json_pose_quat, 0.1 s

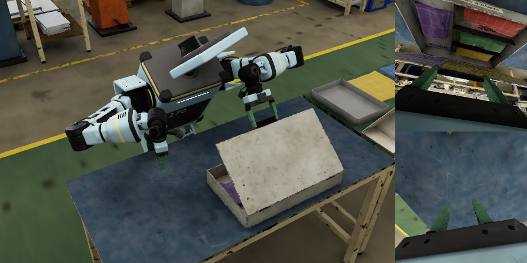R 402 -294 176, 0 0 -100, 97 -25 0, 51. L 510 143 274, 62 -2 -78, 3 100 0, 100. Base. Camera 1538 -818 1272, -68 42 -61, 53 85 -1
{"right": {"position": [0.402, -0.294, 0.176], "rotation": [0.001, 0.791, 0.611, 0.001], "gripper": 0.051}, "left": {"position": [0.510, 0.143, 0.274], "rotation": [0.330, 0.016, 0.944, -0.005], "gripper": 0.100}, "base": [0.000, 0.000, 0.000]}

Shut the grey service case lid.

{"left": {"position": [0.499, 0.143, 0.258], "rotation": [0.310, 0.014, 0.951, 0.003], "gripper": 0.090}}
